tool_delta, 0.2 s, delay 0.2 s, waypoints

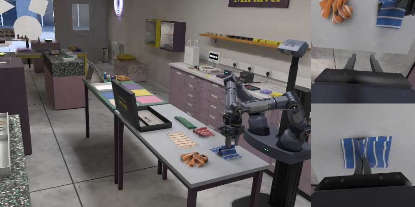R 518 862 1842, 0 100 0, -53 0 85, 3. L 489 751 1628, 0 100 0, 90 0 43, 42. Base. Camera 1774, 1 30 95, 100 -4 0

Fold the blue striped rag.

R489517440500500500499 L500500500502500500500 B500500500
